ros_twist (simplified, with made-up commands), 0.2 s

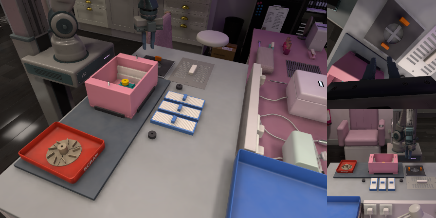R 451 49 996, 0 -1 -100, 74 67 -1, 25. Base. Camera 803 -760 1399, -24 72 -65, 94 35 5

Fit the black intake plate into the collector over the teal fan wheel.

twist: {linear: {x: 0.004, y: 0.201, z: -0.113}, angular: {x: 0.01, y: 0.03, z: 1.21}}
gripper: {position: 0.025}
cmd_vel: {linear: {x: 0.000, y: 0.000}, angular: {z: 0.00}}
